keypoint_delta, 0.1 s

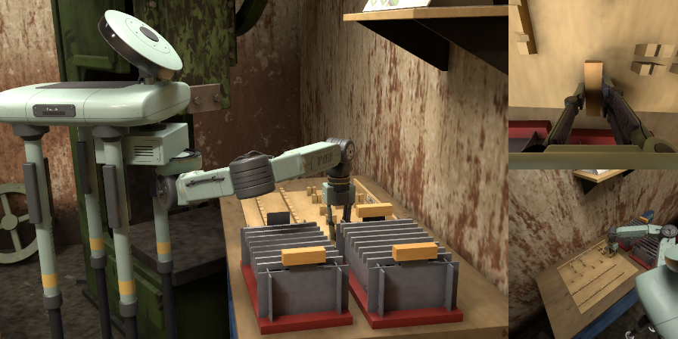R 228 594 1489, 0 100 0, 99 0 15, 24. Base. Camera 630, -1 26 97, 100 3 0

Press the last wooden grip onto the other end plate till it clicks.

R500500500523500503477500496 B500500500
